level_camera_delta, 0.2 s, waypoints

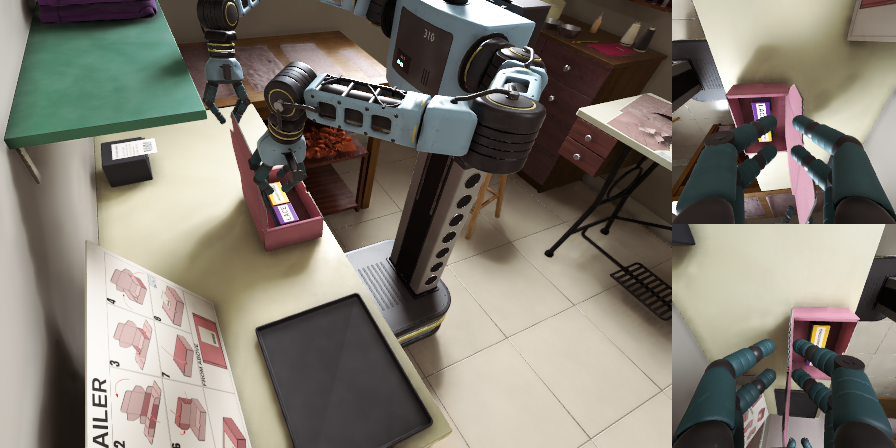R -231 483 839, 2 96 -27, 91 9 40, 18, tips 19 -17 131, 19 17 131, -19 17 131, -19 -17 131. L -86 478 593, -18 96 21, -92 -9 -39, 15, tips 19 16 131, 19 -15 131, -19 -15 131, -19 16 130. Base. Camera 1517, 5 71 71, 100 -7 0

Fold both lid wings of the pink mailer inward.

R504520502500500501501t500500500i500500500m500500500r500500500 L470523494500500500502t500501500i500498500m500498500r500502500 B500500500
